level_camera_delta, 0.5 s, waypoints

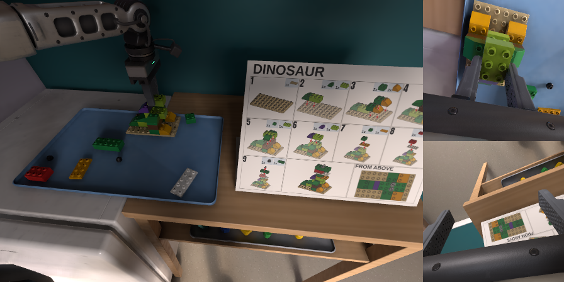R 351 201 61, 0 100 0, -97 0 26, 110. L -172 319 488, 0 100 0, -9 0 -100, 30. Base. Head 15 46. Camera 434, 0 72 70, 100 0 0

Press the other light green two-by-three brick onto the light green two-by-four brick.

R500500500 L497521500500500500490 B500500500
